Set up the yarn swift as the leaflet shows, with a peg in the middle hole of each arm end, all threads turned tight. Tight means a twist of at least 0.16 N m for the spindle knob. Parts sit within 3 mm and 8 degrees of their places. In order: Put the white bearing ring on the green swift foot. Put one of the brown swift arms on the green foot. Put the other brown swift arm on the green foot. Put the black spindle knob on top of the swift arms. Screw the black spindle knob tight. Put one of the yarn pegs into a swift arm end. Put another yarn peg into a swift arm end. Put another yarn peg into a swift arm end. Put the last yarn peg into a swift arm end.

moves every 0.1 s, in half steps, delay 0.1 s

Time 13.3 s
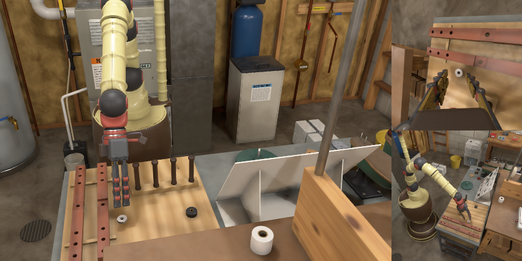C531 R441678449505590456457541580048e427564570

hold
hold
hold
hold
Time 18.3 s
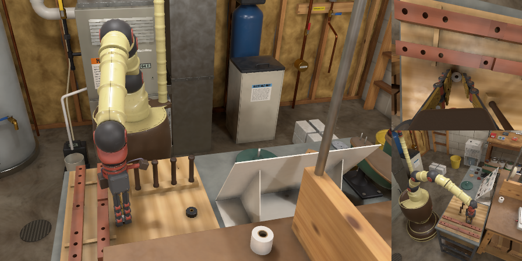C531 R442690443500600501456500590028e431584541

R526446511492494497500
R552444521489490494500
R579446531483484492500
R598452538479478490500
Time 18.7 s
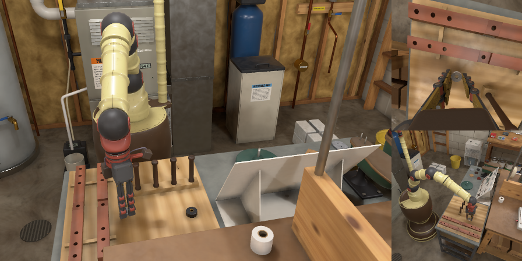C531 R447681445502600496453505588029e432578547

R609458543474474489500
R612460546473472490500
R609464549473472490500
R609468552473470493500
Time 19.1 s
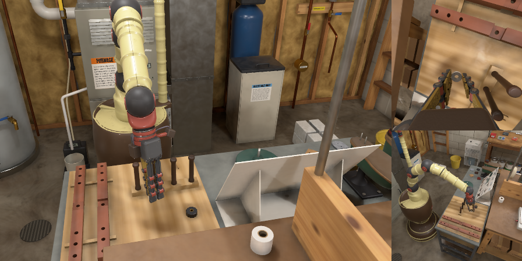C531 R468673453510597480439522576028e436568562

R609470555476470496500
R609472558479470499500
R606472560483470503500
R602476565486470506500
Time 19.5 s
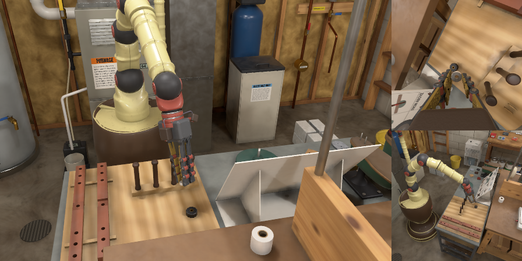C531 R491667463518592466426536557028e440562576

R601478569492470509500
R598480572497468511500
R595482575503468514500
R592486577507470516500
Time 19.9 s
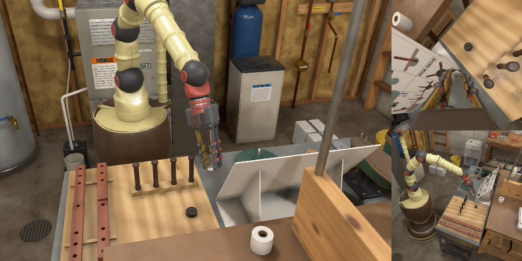C531 R512663477519591463413533537028e445560583

R589488580511470517500
R588488584516470518500
R587490586520472520500
R584496589523472520500
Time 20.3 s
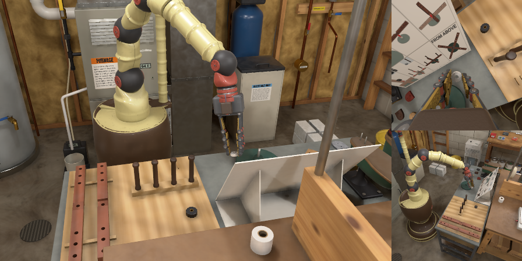C531 R531661493515595473404520519028e454561585

R581504592524472518500
R577512590524474515500
R565526579521480513500
R550538563518484510500
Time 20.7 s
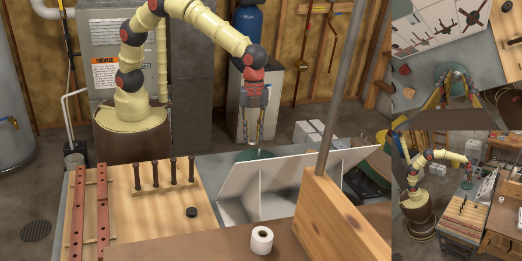C531 R548662511505599489400505502028e466565583

R528542539513488507500
R511536517508494503500
R501520504
hold
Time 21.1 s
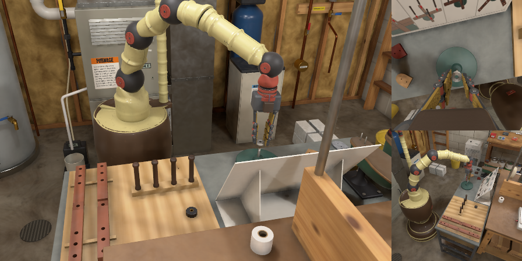C531 R556670520499600499400499494028e475571581

hold
hold
hold
R496498499
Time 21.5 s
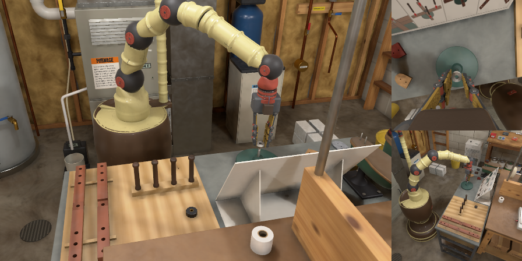C531 R556671520500600499400500494028e475571580

hold
hold
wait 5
R496498499
R494500497
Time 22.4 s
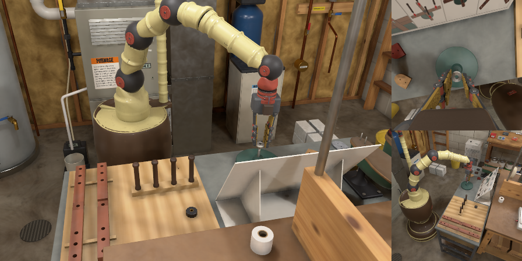C531 R556672520500600500400500494028e475571580

R494502497
R496504499
R497506500
R497508500
